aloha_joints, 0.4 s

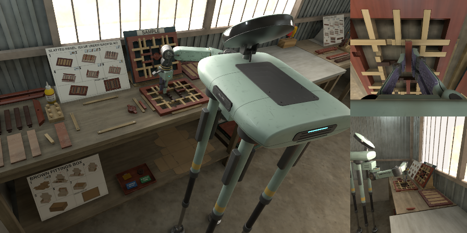R joints 40 105 -80 118 -72 92 -21, 610 156 53, 0 0 -100, 98 19 0, 13. Torso joints 579. Base. Camera -547 612 861, 70 -34 -63, -35 -93 11
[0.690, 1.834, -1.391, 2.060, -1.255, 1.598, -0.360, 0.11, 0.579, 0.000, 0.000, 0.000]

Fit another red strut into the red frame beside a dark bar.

[0.690, 1.829, -1.399, 2.063, -1.262, 1.593, -0.359, 0.00, 0.579, 0.000, 0.000, 0.000]
